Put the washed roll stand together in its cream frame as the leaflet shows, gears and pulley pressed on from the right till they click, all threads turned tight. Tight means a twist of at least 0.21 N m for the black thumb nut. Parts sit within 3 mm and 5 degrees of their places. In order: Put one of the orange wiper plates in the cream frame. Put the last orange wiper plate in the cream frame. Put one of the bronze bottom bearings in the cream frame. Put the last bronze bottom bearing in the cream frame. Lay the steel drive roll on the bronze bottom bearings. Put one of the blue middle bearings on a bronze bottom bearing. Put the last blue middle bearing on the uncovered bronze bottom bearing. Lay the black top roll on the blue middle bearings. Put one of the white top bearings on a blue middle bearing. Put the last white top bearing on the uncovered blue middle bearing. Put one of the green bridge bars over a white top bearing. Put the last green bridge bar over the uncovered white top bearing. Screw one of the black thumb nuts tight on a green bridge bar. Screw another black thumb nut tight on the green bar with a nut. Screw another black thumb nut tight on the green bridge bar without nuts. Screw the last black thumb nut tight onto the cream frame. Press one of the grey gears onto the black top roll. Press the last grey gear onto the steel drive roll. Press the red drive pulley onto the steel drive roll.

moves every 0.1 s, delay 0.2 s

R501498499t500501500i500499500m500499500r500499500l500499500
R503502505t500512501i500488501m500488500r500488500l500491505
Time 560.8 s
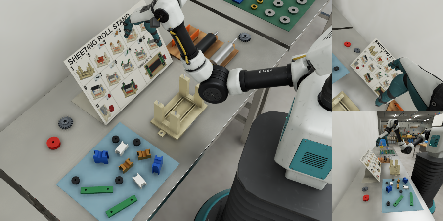C556 R478724476500600500408500538096t515488623i521606624m504606625r487607622l472604602e537738439

R506508516501502501500t500512501i500486501l500492504
R510515528501503502500t500514501i500487500m500488500r500489500
R514520538501503503500t500513500i500488500m500488500r500488500l501489503
R517522543501502503500t500512500i500488500m500488500r500488500l500487502
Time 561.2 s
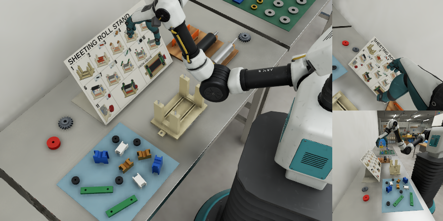C556 R480727482499600500408499540077t515501624i521591625m504594625r488594622l472594607e540741444

R519524544t500512500i500488500m500488500r500489500l500488501
R520524542500501501500t500511500i500488500m500488500r500488500l500493499
R519525539499500500500t500510500i500488500m500488500r500488500l500492499
R516522532499499499500t500509500i500488500m500488500r500488500l500490500
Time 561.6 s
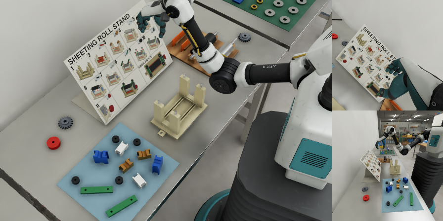C556 R486738500497600501409497542046t515516625i521576625m504579625r488579622l473579610e552749459

R513517523499499499500t500509500i500495500m500493500l500490500
R512515519498500498500t500503500i500496500m500494500r500494500l500495500
R514517521497500497500t500504500r500496500l500497500
R518522526497501496500t500503499i500497499m500498499
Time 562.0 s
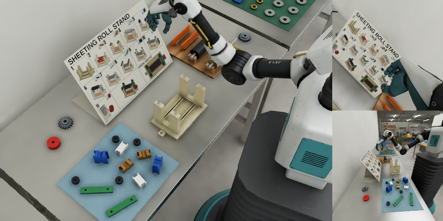C556 R492746512499600499409499541025t515526625i521566625m504567626r488567622l473568609e562752469

R524526531496502495500t501513497i500493498m500497499
R527528535496503495500t500504499i500498500m500498500
R529528536497504496500t501509498i500496499m500497499
R528527537499505497500t499495501i500504501m500501500
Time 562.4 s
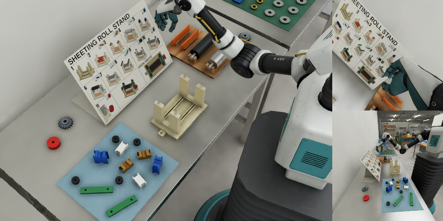C556 R500757524505600493410508543012t516534623i521560624m504563625r488565622l473567609e572751478

R527526538500504497500t499495502
R521525540502503499500t499494502m500502501
R516526542503502502500
R510527543505500505500
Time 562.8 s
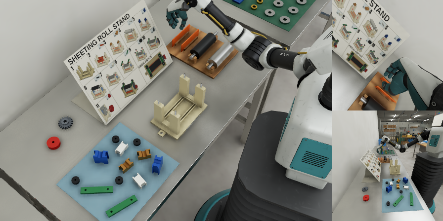C556 R510768540509599492413512548019t515530624i521564625m504564625r488565622l473567609e582750485

R504527542506498506500
R500525531506498506500
R499524517505499504500
R500517507
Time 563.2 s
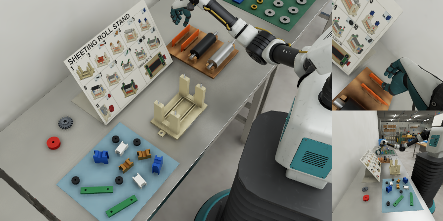C556 R512780557502600497412503547020t515530625i521564625m504564625r488565622l473567609e583747488

R500508501
hold
hold
hold
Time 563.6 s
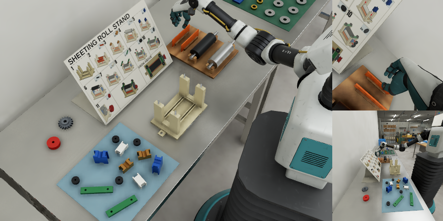C556 R512785559500600500412500547020t515530625i521564625m504564625r488565622l473567609e583748487

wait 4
R501497498
R501495497
hold
hold
hold
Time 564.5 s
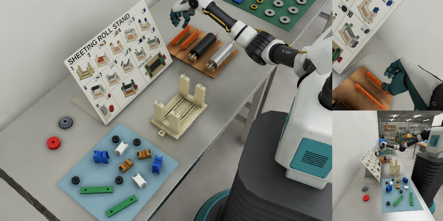C556 R512784559500600500412500547020t515530625i521564625m504564625r488565622l473567609e583748487

hold
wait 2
R501509498
R502519498500499501500
R502527498
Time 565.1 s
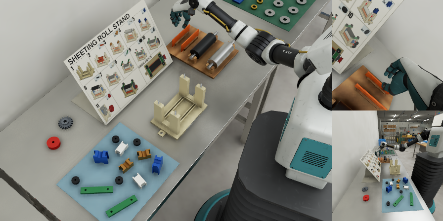C556 R512785559500600500412500547020t515530625i521564625m504564625r488565622l473567609e583748487

R501525499
R500521499
R500515499
R500507498
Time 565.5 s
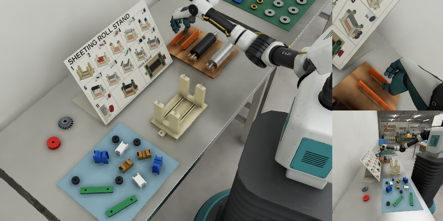C556 R512796559500600500411500546020t515530625i521564625m504564625r488565622l473567609e583750485

hold
hold
Rt500506500i500495500m500495500r500494500l500495500
hold
Rt500506500i500495500m500495500r500494500l500495500
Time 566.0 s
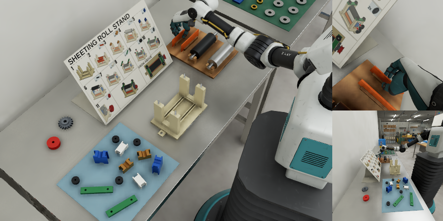C556 R512799559499600500411500546019t515530625i521564625m504564625r488564622l473567609e582750485

Rt500505500i500495500m500495500r500494500l500494500
Rt500505500i500495500m500495500r500494500l500494500
Rt500505500i500495500m500495500r500494500l500494500
Rt500501500i500499500m500495500l500495500
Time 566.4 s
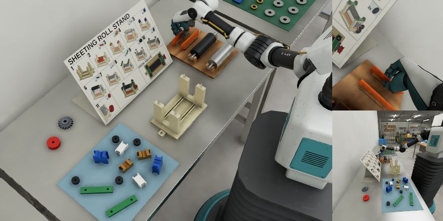C556 R512799559499600500411500546005t515537625i521557626m504557626r487556622l472559610e582750485

Rt501509497i500495498m500498499r500496500l500495500
R501498499t503525489i499487494m500496497
Rt505538480i498480491m501492495
Rt505539477i498477489m501490494r501495497
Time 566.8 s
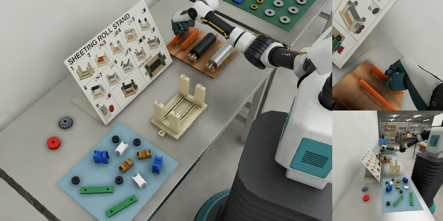C556 R512799559499600500411500546000t515539625i521555626m504553625r487551622l472552610e582750485

hold
R501491498i495476488r501493497
R501480499t504537478r501493497
R501472499
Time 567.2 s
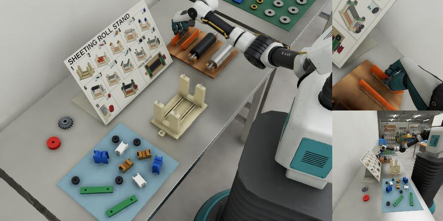C556 R512799559499600500411500546000t516542624i521556626m505553625r487550622l472551610e582750485

R502470498r501495497
R509472495
R520474490
R528476487t503537478r502494497
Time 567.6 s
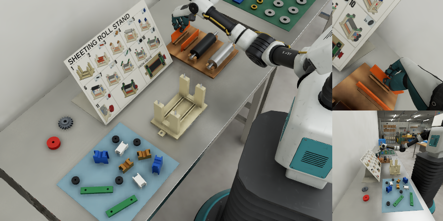C556 R513789559499600500411499546000t516542624i522556626m505553624r487550622l472551610e586749487

R528479487
R520485490
R510492494
hold
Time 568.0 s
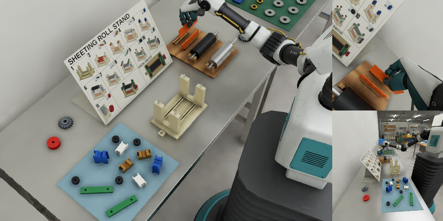C556 R523780555499600501411499546000t516542624i522556626m505553624r488550622l472551610e602750490

hold
hold
B500501501
Ri497475487m500491495 B496505510
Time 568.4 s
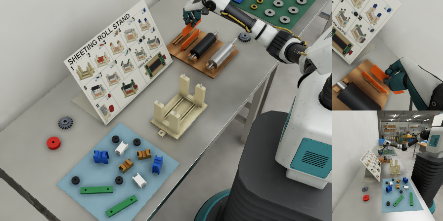C556 R524780554499600500411499546000t516542624i522556626m505553624r488550622l472551610e603750490

B489512527
B481520544
B476526555
B474528559
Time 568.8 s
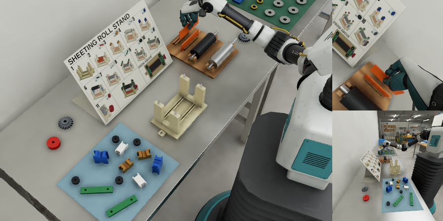C556 R516780547499600499409500541000t516542624i521556626m504553624r488549621l472551610e597750485

B476526556
Rt502536479i499474487m500491496 B481521547
B488513531
B495505513
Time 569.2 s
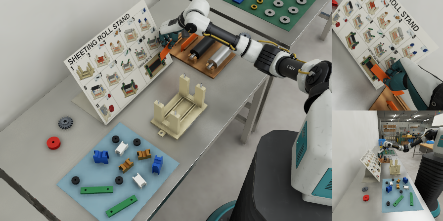C556 R495779514499600500403499525000t516542624i520556626m504553624r488549621l472551610e585750469

hold
hold
hold
hold
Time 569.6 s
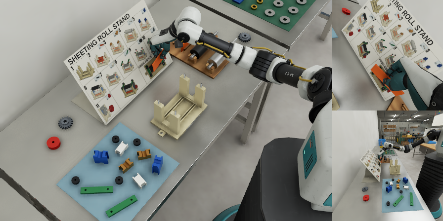C556 R491780509499600500402500521000t516542624i520556626m503552624r488549621l472551610e584749467

hold
hold
hold
hold
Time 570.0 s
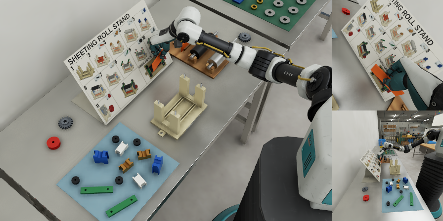C556 R491780508499600500402499521000t516542624i520556626m503552624r488549621l472551610e584750467

hold
hold
R504493488500502500500
R507487476500503501500
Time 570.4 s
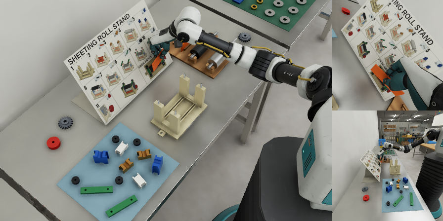C556 R491780509499600500402500521000t516542624i520556626m503552624r488549621l472551610e584750467

R510482464501505501500
R512479457501506502500t501536479i499473486m502492496r501496498
R512477453501507502500
R512476452500507501500
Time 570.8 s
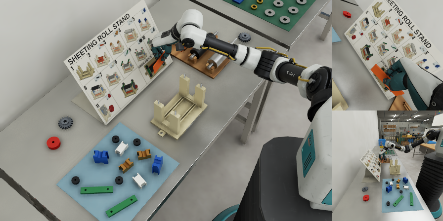C556 R494775499498600501404498526000t516542624i520556626m503552624r488549621l472551610e592751469

R512477452500506501500
R512477452500506501500
R512478452500507501500
R510479455500506501500
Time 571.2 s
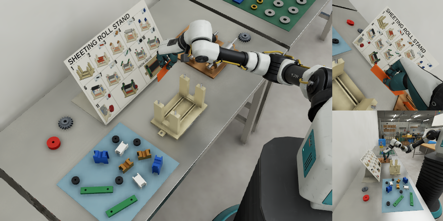C556 R499766480496600502407495535000t516542624i521556626m505553625r488549621l472551610e596755466

R508484463500505501500
R506491472500504500500
R504503483500504500500
R502513492500503500500
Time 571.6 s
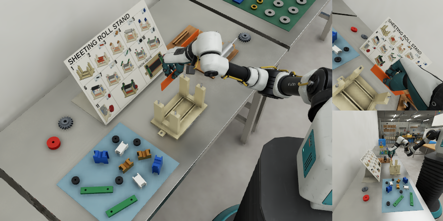C556 R503759464493600503410493543000t516542624i521556626m505553625r488549621l472551610e589766453

R501521497
R500522499
R500514498
hold
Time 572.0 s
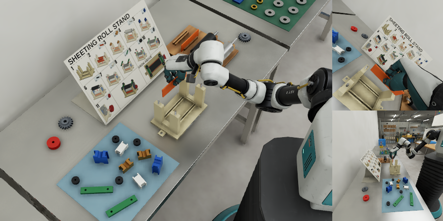C556 R504766461494600503411493546000t516542624i521556626m505553625r488549621l472551610e591770447

hold
hold
hold
hold
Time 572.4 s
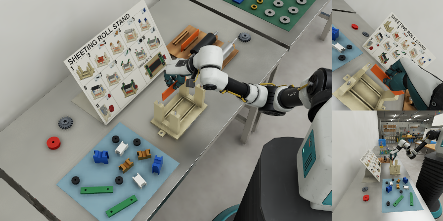C556 R504768461494600503411493546000t516542624i521556626m505553625r488549621l472551610e592771446

hold
hold
Rt500536479m499492496r500497498
R500499499
hold
hold
R500498499
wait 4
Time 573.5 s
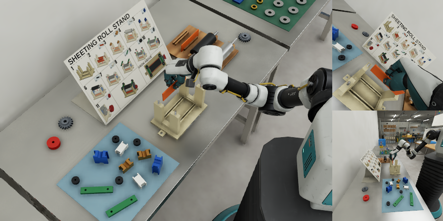C556 R504768461494600503411493546000t515542624i521556626m503553625r488550621l472551610e592771446

hold
R500508498500498500500
R500519498499496499500
R499529499498497497500
R498533500498499494500
R498536499498500493500t500535480i498472485
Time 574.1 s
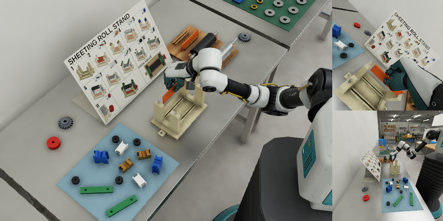C556 R504775461496600501410495543000t515542624i521556626m503553625r488550621l472551610e595772446

R498534499498500493500
R499529499499500495500
R499521499
R500511499
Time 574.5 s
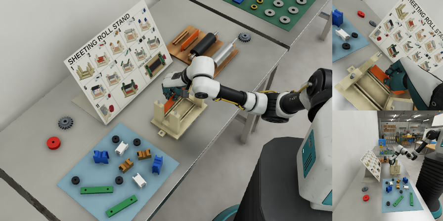C556 R503790461505600499410505543000t515542624i521556626m503553625r487550621l472551610e594775439

R501503499500500500500
hold
hold
hold
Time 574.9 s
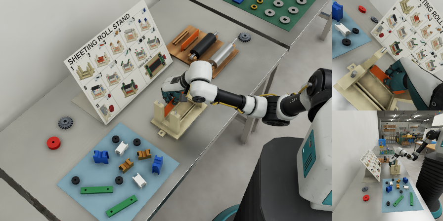C556 R503793461505600498410506543000t515542624i521556626m503553625r487550621l472551610e594776438

R500499499501501499500
R500501498504502497500
R500502497505503497500
R499502497
R499502499
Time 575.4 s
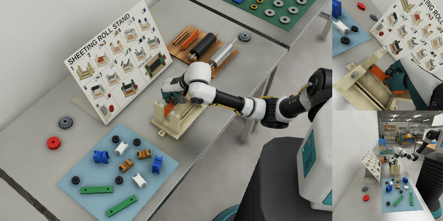C556 R503794461508600502411506545000t515542624i521555626m503553625r487551621l472551610e592777434

R498502501
R499501501501500501500
R501501498504499504500
R503502495506499507500r501494497l501498499
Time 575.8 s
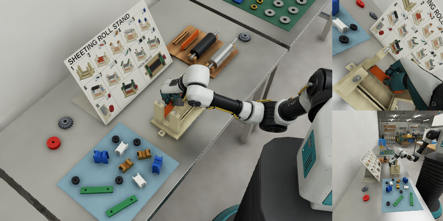C556 R503795462508600503411506546000t514542624i521555625m503553625r487552622l472552610e592777433

R504504494505499508500
R503505495503500508500
R503507497499500506500
R499499500500500498500
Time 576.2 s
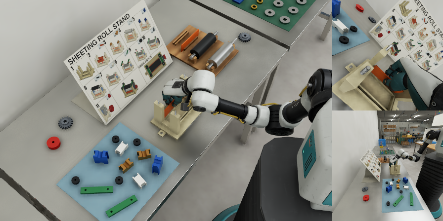C556 R503795461497600509411493545000t514542624i521555625m503553625r487551622l472550609e598779430

R498498500500500495500
hold
R500500499t502535480l499500500
hold
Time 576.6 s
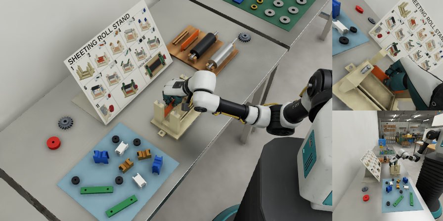C556 R503795461499600509411495545000t514541624i521555625m503553625r487551622l473550609e597779431

hold
R500497499498500497500
R500494500496500495500
R500492501495500494500
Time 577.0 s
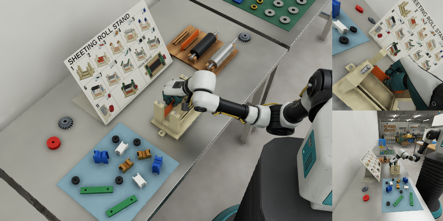C556 R503795461500600508411497545000t514541624i521555625m503553625r487551622l472550609e597779431

R500492501496501494500
hold
R500496499499500498500
R501498498
